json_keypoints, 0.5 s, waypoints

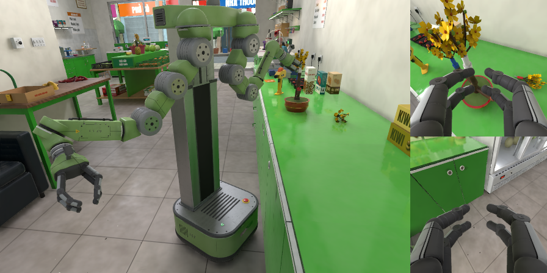R 174 -770 128, 79 -11 -60, -11 -99 3, 30, tips 18 -23 147, 18 22 147, -18 23 146, -18 -23 146. L 203 623 297, 33 77 -54, 88 -46 -12, 17, tips 19 18 145, 18 -15 144, -18 -15 144, -18 13 144. Base. Camera 765 -953 523, -60 69 -39, 77 64 -5
{"right": {"points": [79.0, -756.9, 200.1, 176.5, -745.0, 126.9, 171.2, -794.3, 128.6], "thumb": [18.4, -23.1, 146.7], "index": [18.4, 22.5, 146.6], "middle": [-18.4, 22.8, 146.4], "ring": [-18.4, -22.8, 146.4]}, "left": {"points": [164.1, 530.2, 362.1, 219.5, 614.5, 294.6, 187.3, 631.3, 299.1], "thumb": [18.8, 17.6, 144.8], "index": [18.4, -15.0, 143.7], "middle": [-18.4, -14.5, 143.7], "ring": [-18.4, 13.5, 144.0]}, "base": [0.0, 0.0, 0.000]}

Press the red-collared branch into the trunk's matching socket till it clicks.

{"right": {"points": [79.1, -756.8, 199.9, 176.7, -744.8, 126.7, 171.3, -794.5, 128.5], "thumb": [18.4, -22.5, 146.2], "index": [18.4, 22.8, 146.7], "middle": [-18.4, 23.1, 146.2], "ring": [-18.4, -23.1, 146.2]}, "left": {"points": [242.4, 498.8, 326.3, 303.3, 547.0, 231.7, 279.4, 586.0, 248.8], "thumb": [18.8, 22.4, 146.7], "index": [18.4, -22.3, 146.3], "middle": [-18.4, -22.7, 146.1], "ring": [-18.4, 23.0, 146.5]}, "base": [0.0, 0.1, 0.000]}
